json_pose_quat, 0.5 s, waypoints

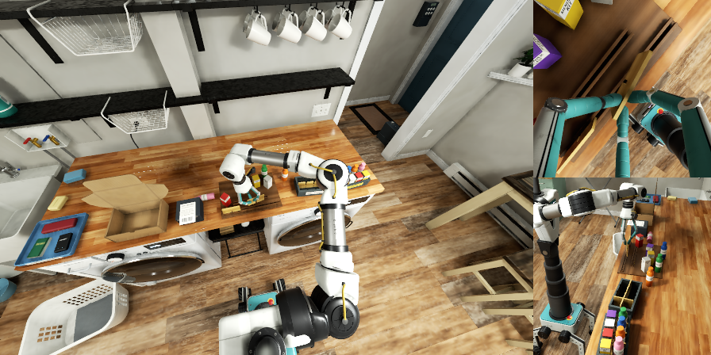R 517 -18 1134, 4 -19 -98, -98 -22 0, 7, tips 0 -6 200, 10 6 200, -10 6 200. Camera 59 -15 1936, 59 -11 -80, -18 -98 0
{"arm": {"position": [0.517, -0.018, 1.134], "rotation": [0.060, 0.776, -0.623, 0.077], "gripper": 0.007, "thumb": [0.000, -0.006, 0.200], "index": [0.010, 0.006, 0.200], "middle": [-0.010, 0.006, 0.200]}}

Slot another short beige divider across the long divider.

{"arm": {"position": [0.542, -0.222, 1.164], "rotation": [0.018, 0.934, -0.339, 0.109], "thumb": [0.000, 0.009, 0.194], "index": [0.008, -0.007, 0.197], "middle": [-0.007, -0.006, 0.198]}}
